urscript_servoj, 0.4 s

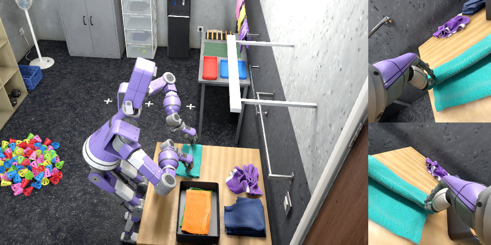R joints 86 37 -93 132 13 -98 97, 417 -62 847, 12 -1 -99, 99 -8 12, 0, tips 15 38 125, 22 51 126, 2 48 125, -12 47 121. L joints 113 57 -122 135 14 -66 99, 436 160 847, 12 -1 -99, -99 8 -12, 0, tips 18 -45 122, 26 -57 125, 4 -54 124, -12 -50 122. Torso joints 418. Base. Camera 391 -1412 2391, 0 75 -66, 100 2 2
servoj([1.4975, 0.6384, -1.6262, 2.3055, 0.2341, -1.7117, 1.6969]) # right
rq_move(255) # right
set_thumb([0.015, 0.038, 0.125]) # right
set_index([0.022, 0.051, 0.126]) # right
set_middle([0.002, 0.048, 0.125]) # right
set_ring([-0.012, 0.047, 0.121]) # right
servoj([1.9732, 0.9981, -2.1317, 2.3481, 0.2380, -1.1568, 1.7265]) # left
rq_move(255) # left
set_thumb([0.018, -0.045, 0.122]) # left
set_index([0.026, -0.057, 0.125]) # left
set_middle([0.004, -0.054, 0.124]) # left
set_ring([-0.012, -0.050, 0.122]) # left
set_torso([0.418])
set_base([0.000, 0.000, 0.0000])

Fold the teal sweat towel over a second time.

servoj([1.4289, 0.6234, -1.7046, 2.3039, 0.1055, -1.7231, 1.7512]) # right
set_thumb([0.020, 0.077, 0.104]) # right
set_index([0.018, 0.026, 0.113]) # right
set_middle([0.005, 0.039, 0.120]) # right
set_ring([-0.012, 0.047, 0.122]) # right
servoj([1.8646, 1.0006, -2.1624, 2.3569, 0.0775, -1.1895, 1.7952]) # left
set_thumb([0.019, -0.071, 0.107]) # left
set_index([0.019, -0.037, 0.116]) # left
set_middle([0.005, -0.046, 0.120]) # left
